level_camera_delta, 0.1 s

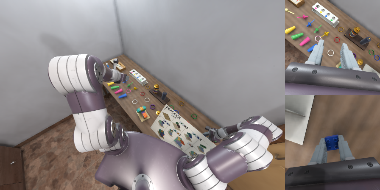R 523 861 194, -24 97 8, 30 0 95, 30. L -134 488 527, 24 70 67, 94 1 -34, 43. Base. Camera 907, 0 80 60, 100 0 0

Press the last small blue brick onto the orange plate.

R472471526500494500490 L499500500500500500500 B500500500
